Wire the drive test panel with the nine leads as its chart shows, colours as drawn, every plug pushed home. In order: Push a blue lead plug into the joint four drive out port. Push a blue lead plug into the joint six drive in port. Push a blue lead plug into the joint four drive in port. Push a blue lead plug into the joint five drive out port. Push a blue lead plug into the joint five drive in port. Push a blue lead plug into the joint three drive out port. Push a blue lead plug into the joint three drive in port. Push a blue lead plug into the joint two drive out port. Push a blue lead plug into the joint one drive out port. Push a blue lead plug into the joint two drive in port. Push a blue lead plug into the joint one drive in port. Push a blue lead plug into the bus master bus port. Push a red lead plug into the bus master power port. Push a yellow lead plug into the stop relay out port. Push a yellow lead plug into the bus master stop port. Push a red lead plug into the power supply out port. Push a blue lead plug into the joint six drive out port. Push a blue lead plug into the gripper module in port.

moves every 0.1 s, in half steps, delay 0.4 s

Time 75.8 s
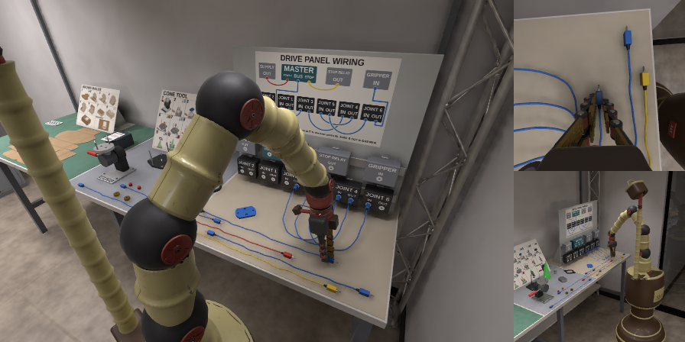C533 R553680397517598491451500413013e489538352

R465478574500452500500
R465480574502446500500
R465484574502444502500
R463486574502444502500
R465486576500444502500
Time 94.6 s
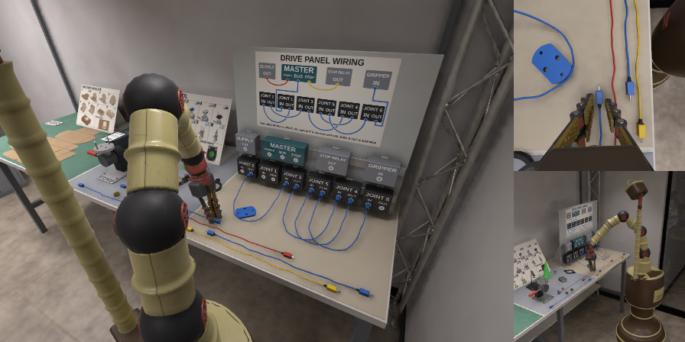C533 R453681447517598491454500411024e450542375

hold
hold
hold
hold
hold
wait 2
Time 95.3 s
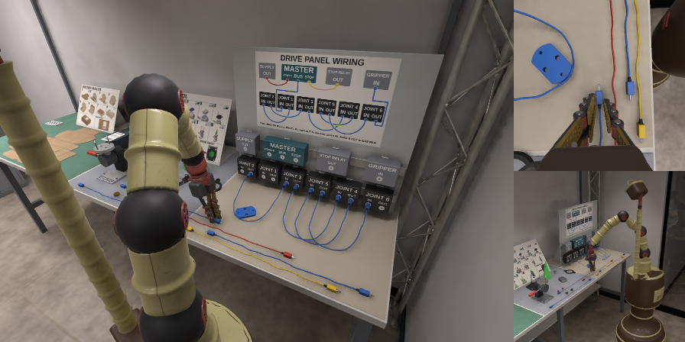C533 R453681447517598491454500411014e450542375

hold
hold
R500482498
R504468498
R518458507500496500500
R535458516500488500500
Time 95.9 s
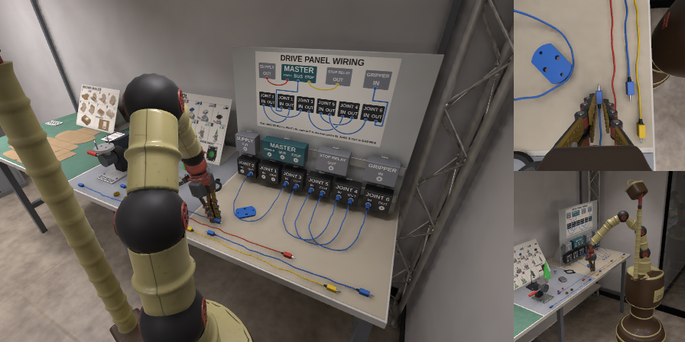C533 R453681447517598491454500411013e450542375

R546462525500474500500
R552470527500462500500
R552476527500452498500
R554480528500446498500
R554480530502446498500
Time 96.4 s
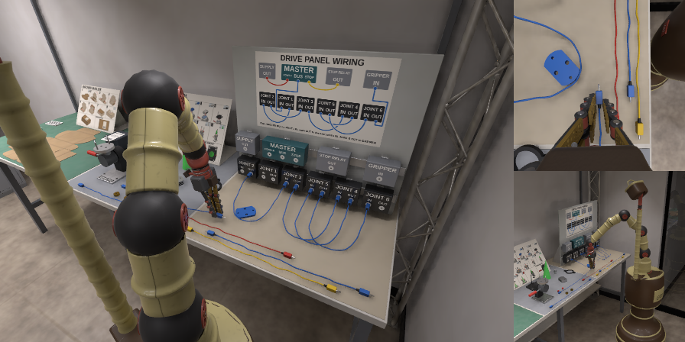C533 R457674449517598492457500410013e452540373

R556482530502446500500
R556482530502444500500
R556484528500444498500
R554484530500446498500
R554484530500446498500
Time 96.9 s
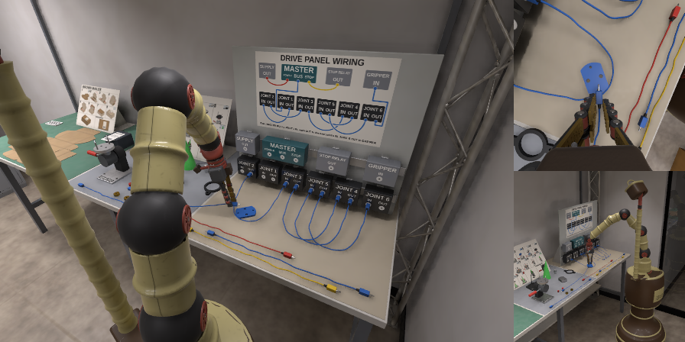C533 R471669457519598499499499400013e457539372

R554486530502444498500
R554486530502444498500
R554488530500446500500
R554490532500448500500
R554496534500454498500
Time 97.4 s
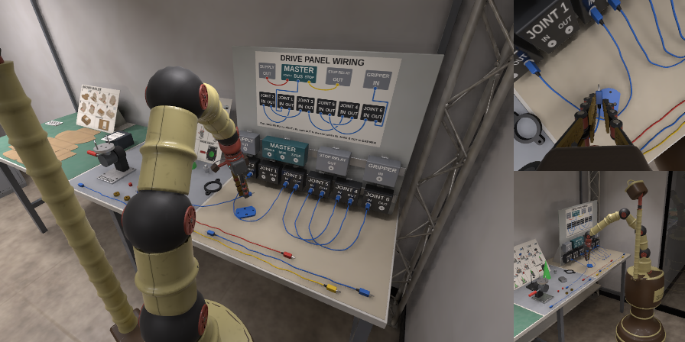C533 R486665466516598509548500412013e463539372

R552498535502464498500
R540506535502480500500
R532512530502492500500
R521514523
R511510515
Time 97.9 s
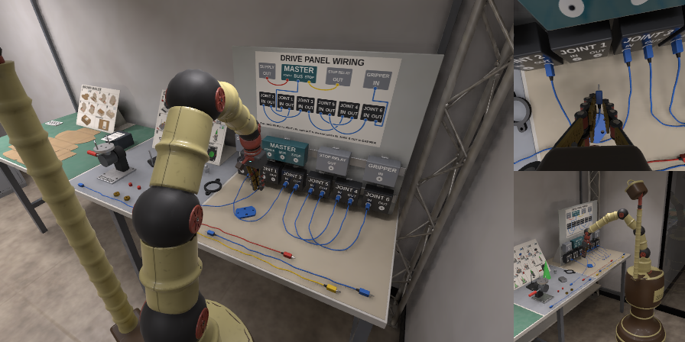C533 R500664475510598515583500445013e471541376

R504504506
R502498500
hold
hold
R502496500
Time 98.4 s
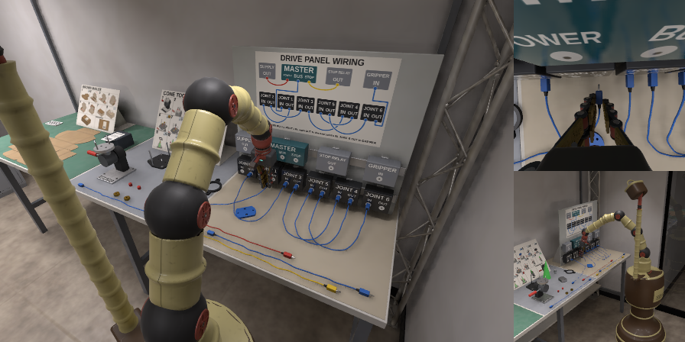C533 R508668483508598516588500453013e475547383

R504494504
R505494508
R507496512
R509498513
R509496515
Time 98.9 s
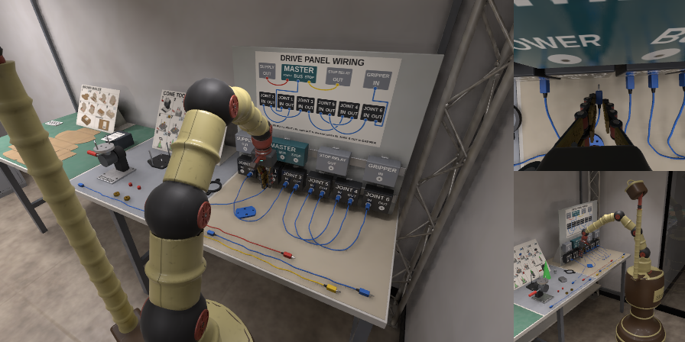C533 R508668483509598517588500453013e476547384

R509494515502500498500
R511494517
R513492521504500498500
R515492523506500496500
R513492521506500496500
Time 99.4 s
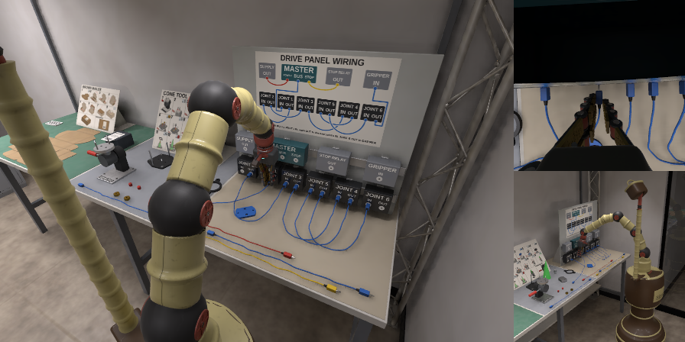C533 R510668487508598517588500453013e477549387

hold
R504494504504500498500
R498496496
R498496494
Re499496508
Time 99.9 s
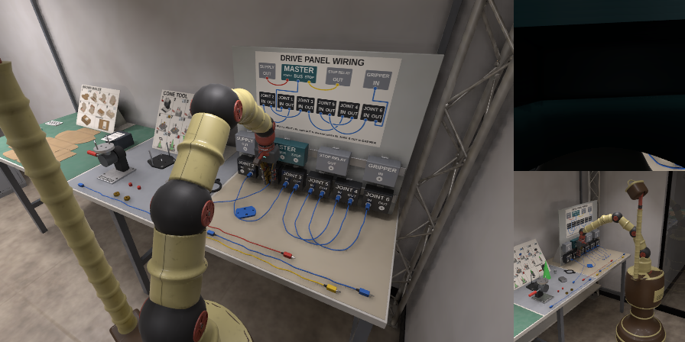C533 R511668489509598516589500453013e478551389

R498494496500502500500
hold
R500494496500500500500
hold
hold
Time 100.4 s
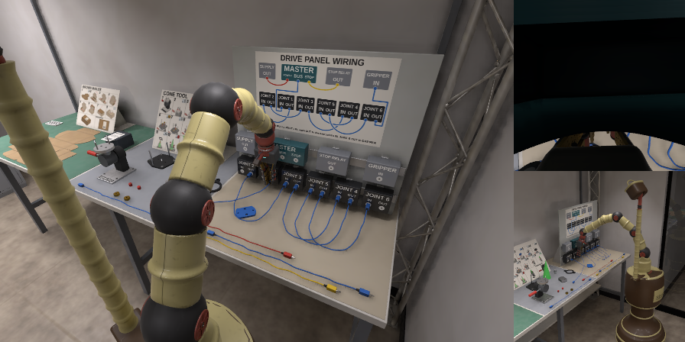C533 R511668489509598518589500454013e477550388

R498494494500500500511
hold
hold
hold
hold
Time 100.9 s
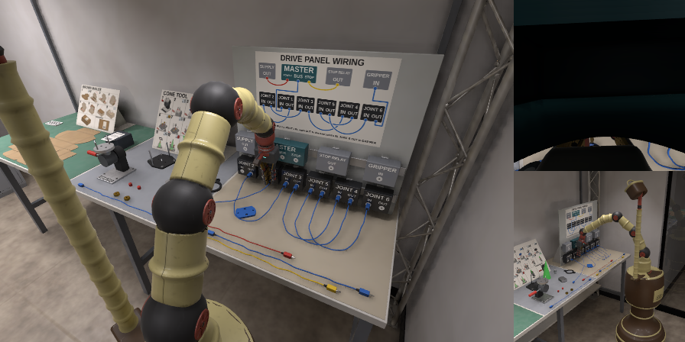C533 R511668489509598517589500454013e477550388

R500496498
hold
hold
R500494496
R495484488
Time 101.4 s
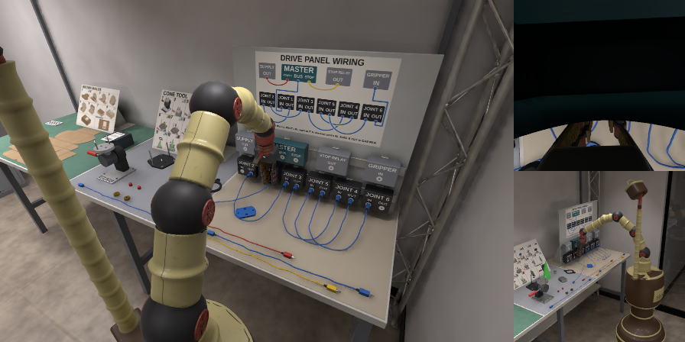C533 R511667489509598517589500454024e477549388

R485472479
R465466476
R443468476500498500500
R419478481500490500500
R402486490500480500500
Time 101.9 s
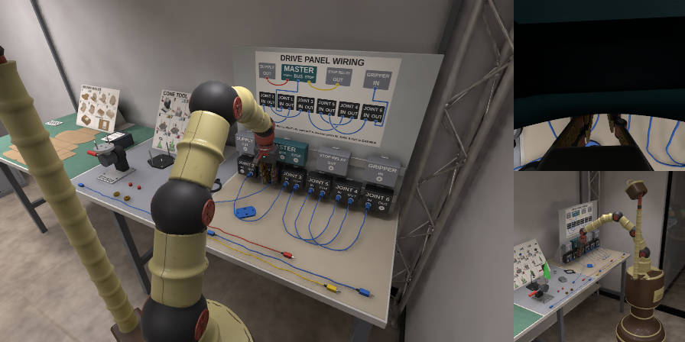C533 R510666488509598517589500454024e477549387

R396494495500466500500
R396500497500456502500
R398502499500448502500
R398502499500444502500
R396502499500442502500
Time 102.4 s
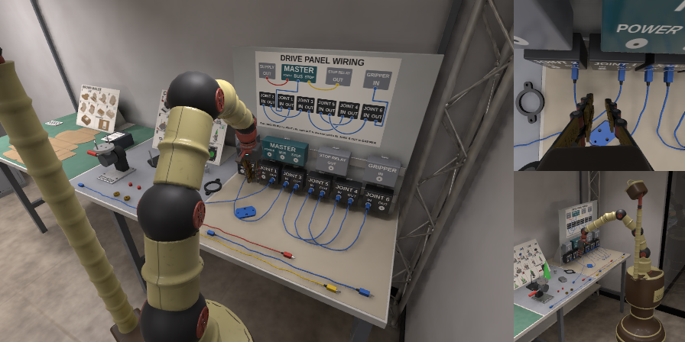C533 R491661484508598518593499463024e469543380

R396502499500442500500
R396500499500442500500
R396502499500442502500
R396502499500442502500
R396502499500442502500
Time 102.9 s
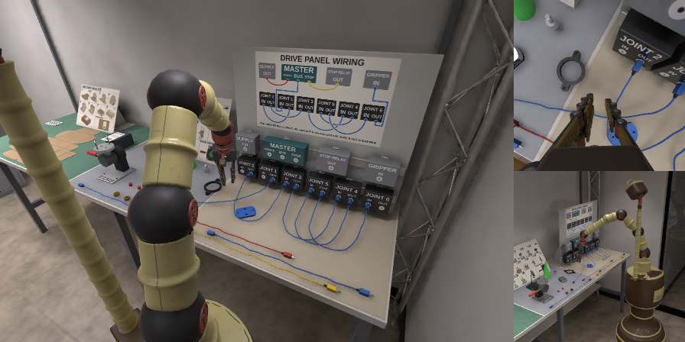C533 R463662484498598519599499512024e460541379

R396502499500444502500
R396502499500444502500
R398502499500442502500
R398502499500442502500
R398504499500446502500
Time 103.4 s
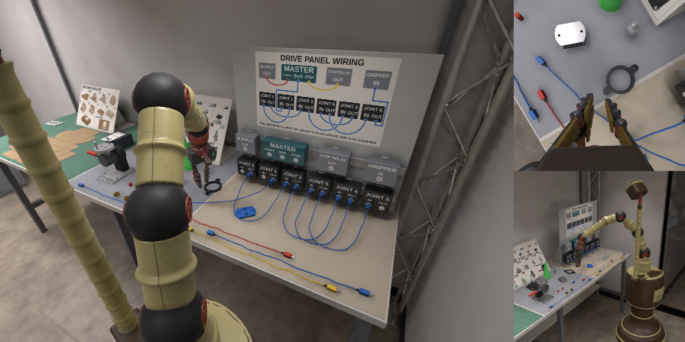C533 R435663484489598515580499560024e452543381

R398504497500452500500
R406508498500464500500
R418512499502476502500
R438520498502488502500
R458524497500496502500
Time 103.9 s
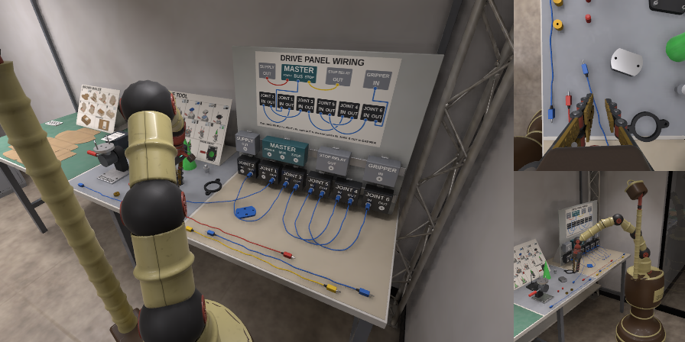C533 R408665485483598507540500592024e442548387

R478524497
R492520497
R500512498
hold
hold
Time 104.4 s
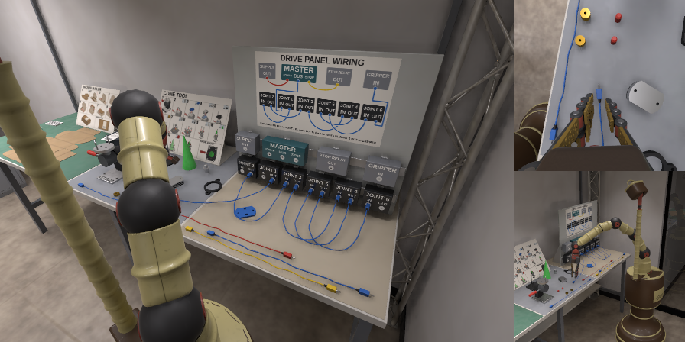C533 R390671485482598504525500597024e433554392

R500494496
hold
hold
hold
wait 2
R502506498
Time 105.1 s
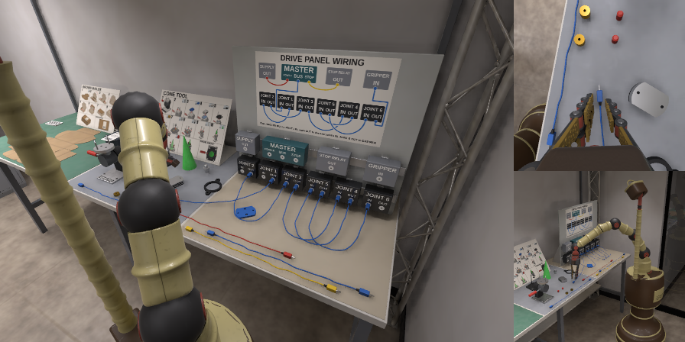C533 R390673485482598504525500597024e432555393

R502518498
R502526496
R502526498
R502522498502498500500
R500516496
R500506496500500500500
hold
R500496498
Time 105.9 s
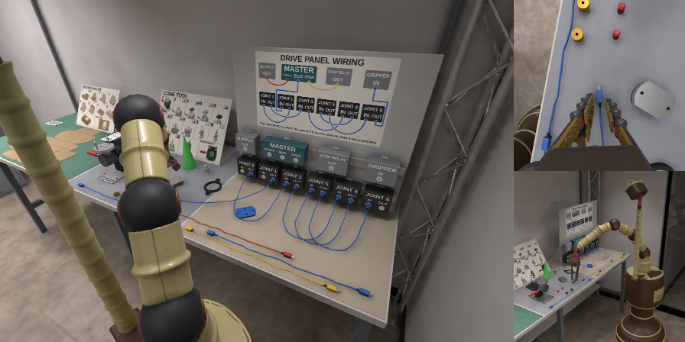C533 R390679485482598504525500597024e432557395

R500496496500500500476
hold
hold
hold
hold
hold
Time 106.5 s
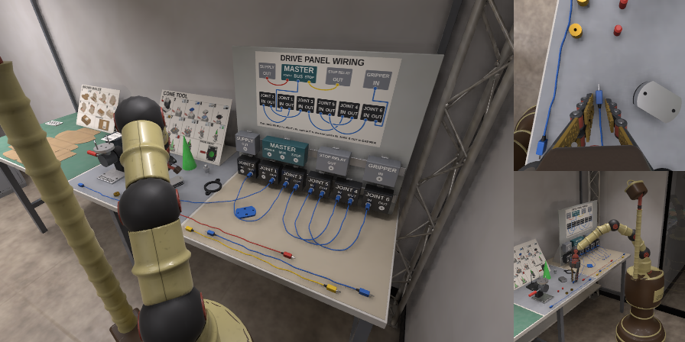C533 R390682485482598504524500597024e432558396

hold
hold
hold
hold
R502482498
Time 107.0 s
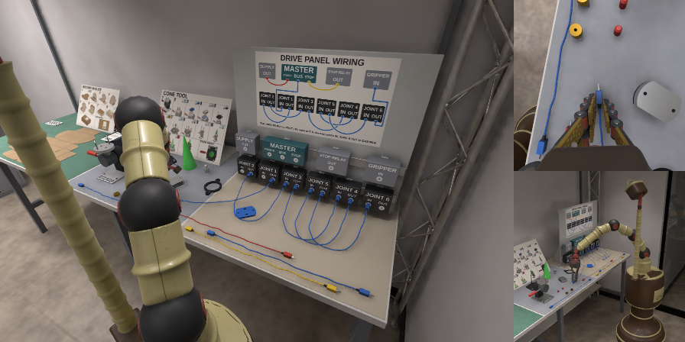C533 R390681485482598504524500597013e432558396

R506466498
R524454500500506500500
R546456501500514500500
R562462506500526500500
R570472509500538500500
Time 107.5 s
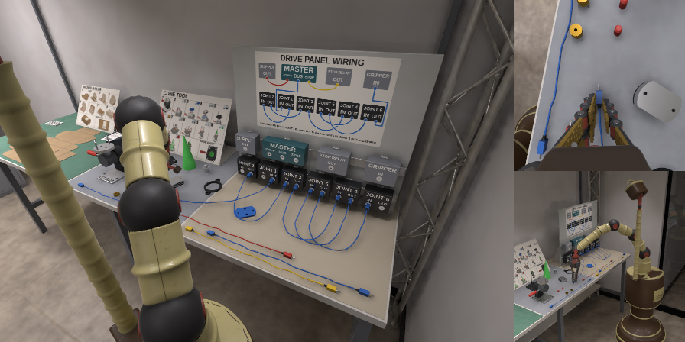C533 R390681485482598504524500597013e432558395

R572480509500548500500
R574482507500554498500
R574482507500556498500
R574484507500556498500
R574486507500556500500
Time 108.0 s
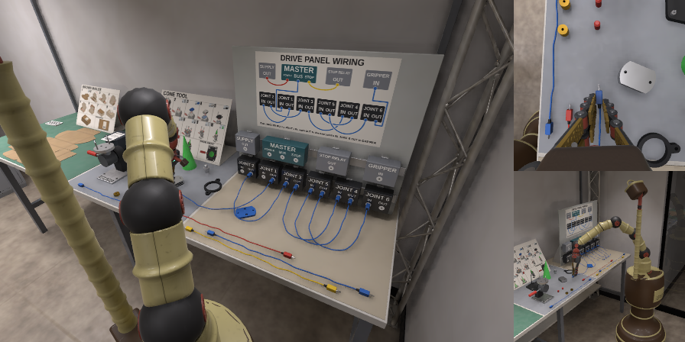C533 R403671487482598508542500591013e438552391

R576486507500556500500
R574484507500556498500
R574484507500556498500
R574486505500556498500
R576486505500556500500
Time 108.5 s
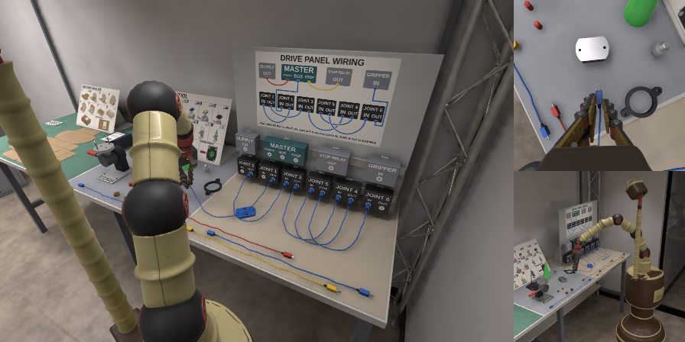C533 R422668489488598515581501559013e445548388

R574484507500556500500
R574486507500556498500
R574488509500556498500
R573490511500554498500
R573494515500546498500
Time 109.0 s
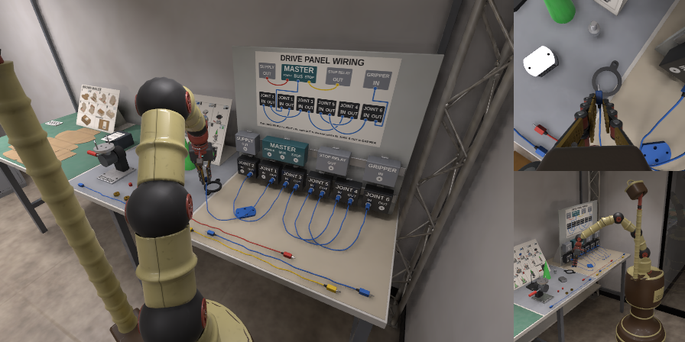C533 R442665492497598519599501511013e451546386

R569500518502534500500
R557506522502520500500
R541514523500510498500
R525516520500504498500
R511514515
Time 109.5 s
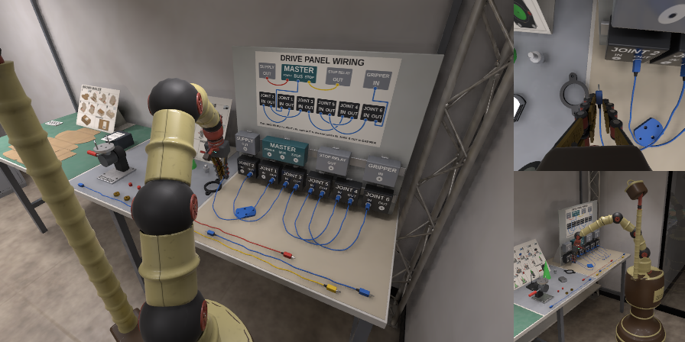C533 R462663495507598517593500462013e457548389

R504504506
hold
hold
hold
R502496500
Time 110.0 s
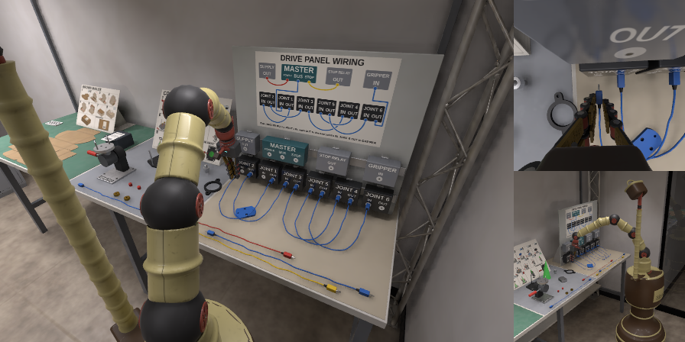C533 R472667501509598516588500453013e461553395

R506496504
R507496510
R509496513
R509496515
R509494515502500500500
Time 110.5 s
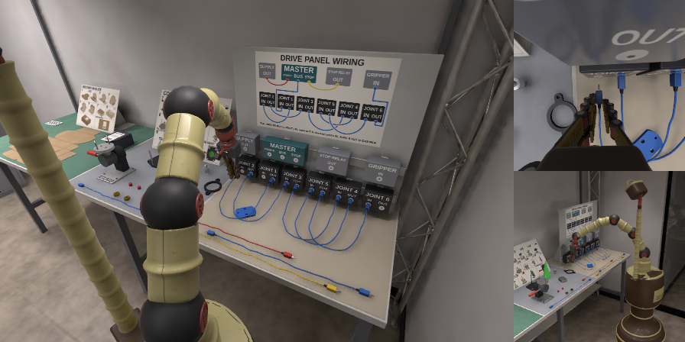C533 R472667502509598516588500453013e461553395

R509492515
R511492517504500498500
R515492523
R515490523506500498500
R513492521
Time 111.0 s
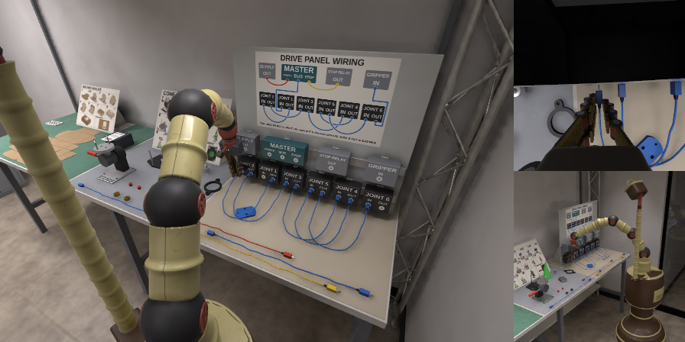C533 R474667506509598516588500453013e462556398

R509492513
R504494504
R498494496502500498500
R498494494
hold
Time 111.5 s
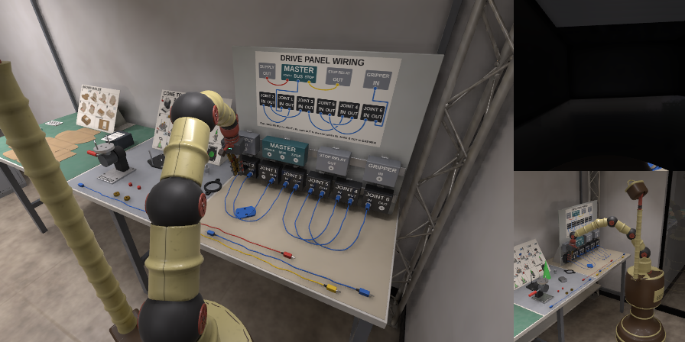C533 R475667508508598516589500454013e463558401

hold
R500494496500502500511
Re499500510
hold
hold
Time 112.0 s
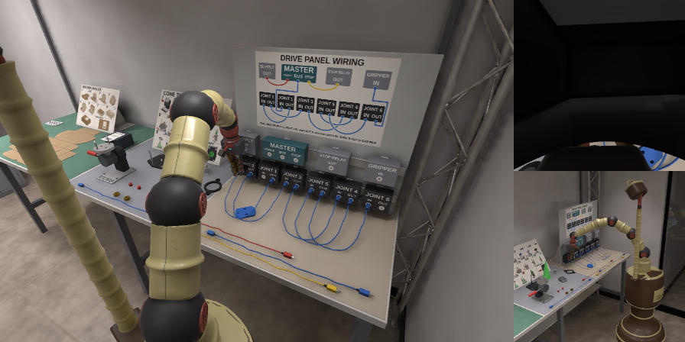C533 R476667508509598517589500454013e462557399

hold
hold
R497492492
R493480484
R488468469
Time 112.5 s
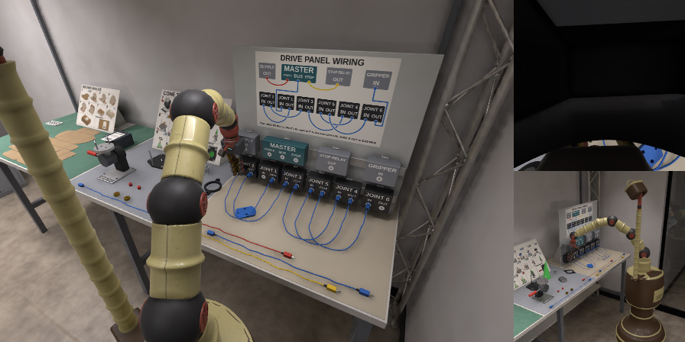C533 R476667508509598517588500453020e462556399

R483460455
R480466441500494500500
R480482431500484500500
R483496427500474500500
R485500425500462500500
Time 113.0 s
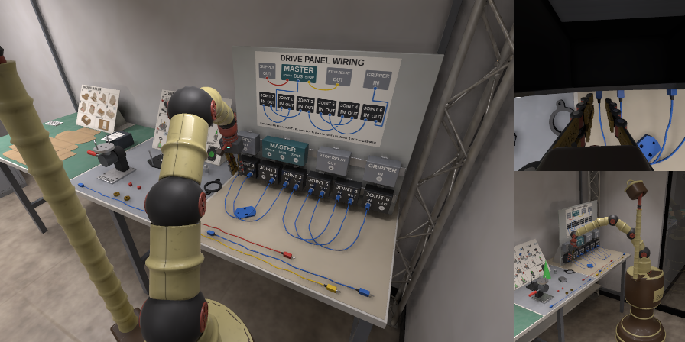C533 R474664505509598517588500453024e461553396

R485502425498452500500
R485502425498446500500
R485502425498444500500
R485502425498444500500
R483504423498444500500
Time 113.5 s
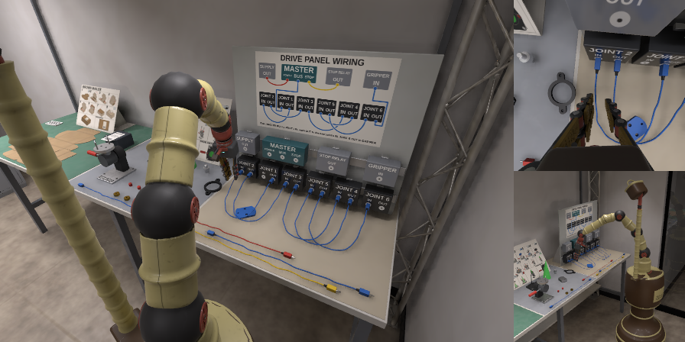C533 R469661488506598519596500470024e460542381

R483502425498442500500
R483502425498442500500
R485504425498444500500
R485504425500444500500
R485504425500444500500
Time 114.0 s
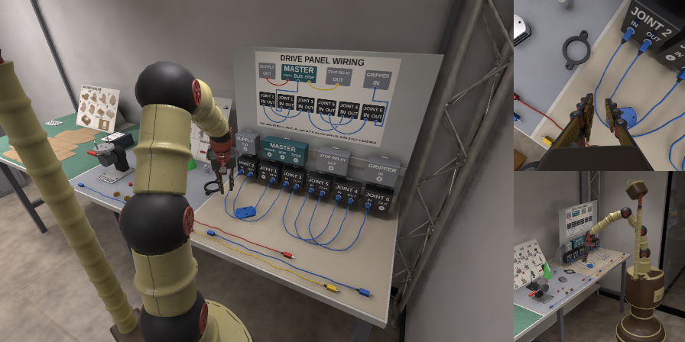C533 R465662468496598519598499521024e460535367

R485502423498444500500
R483502425498448500500
R483506425498456500500
R485508427498468500500
R488514437498482500500
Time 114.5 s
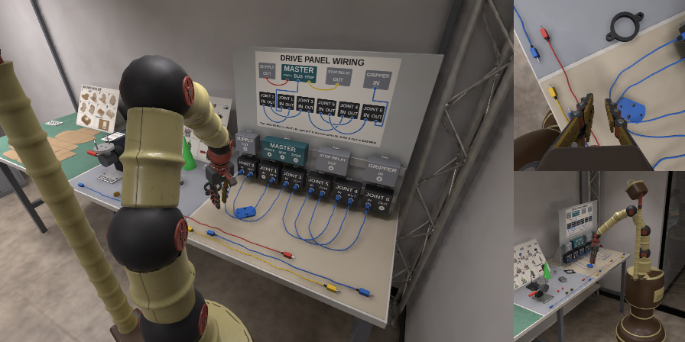C533 R461664448488598515574499567024e460531355

R491526453498492502500
R494534472
R499528490500500500500
R500518496
hold
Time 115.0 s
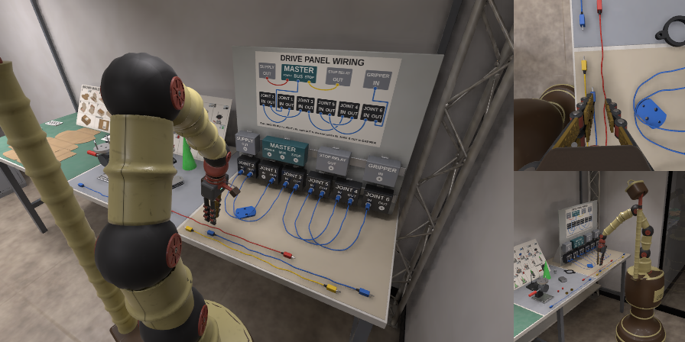C533 R457667430484598510547499588024e459529345

hold
hold
R500508498
R500520498
R500526498
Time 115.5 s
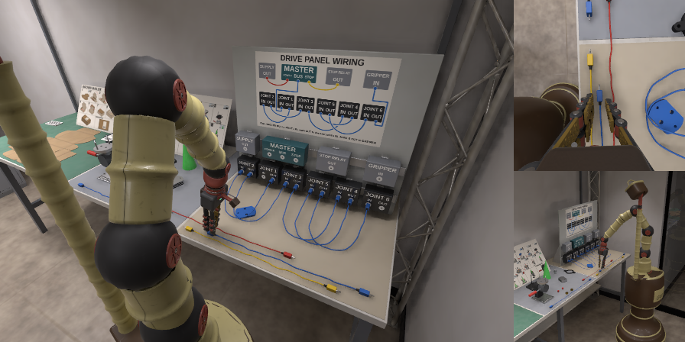C533 R456673426483598509546500589024e459531347

R502526498
R502522498
R500516498
hold
hold
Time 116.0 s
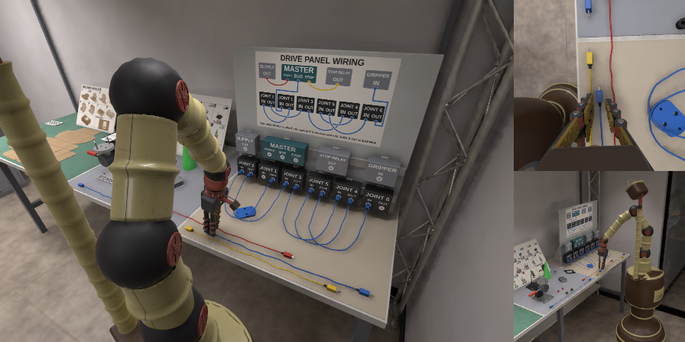C533 R456677426483598509546500589024e460532350

R500502496500500500476
hold
hold
hold
hold
